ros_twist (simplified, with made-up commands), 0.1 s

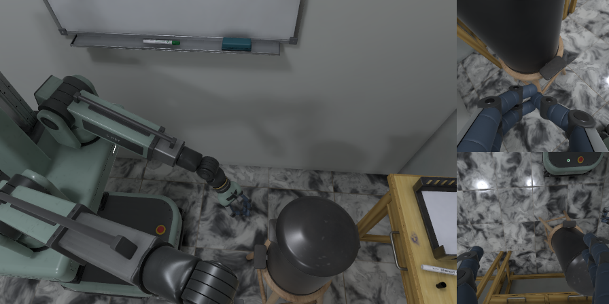R 567 -357 1042, 0 0 -100, 0 100 0, 126, tips 0 -75 146, 12 74 147, -12 74 147. L 610 4 677, 52 -23 -82, -64 -74 -19, 0, tips 0 6 144, 12 -3 146, -12 -3 146. Camera 603 -422 1724, -6 54 -84, 100 8 -2

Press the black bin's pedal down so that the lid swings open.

right_twist: {linear: {x: 0.000, y: 0.000, z: -0.080}, angular: {x: 0.00, y: 0.00, z: 0.00}}
right_gripper: {position: 0.126}
right_thumb: {thumb_x: 0.000, thumb_y: 0.000, thumb_z: 0.000}
right_index: {index_x: 0.000, index_y: 0.000, index_z: 0.000}
right_middle: {middle_x: 0.000, middle_y: 0.000, middle_z: 0.000}
left_twist: {linear: {x: 0.000, y: 0.000, z: -0.080}, angular: {x: 0.00, y: 0.00, z: 0.00}}
left_gripper: {position: 0.000}
left_thumb: {thumb_x: 0.000, thumb_y: 0.000, thumb_z: 0.000}
left_index: {index_x: 0.000, index_y: 0.000, index_z: 0.000}
left_middle: {middle_x: 0.000, middle_y: 0.000, middle_z: 0.000}
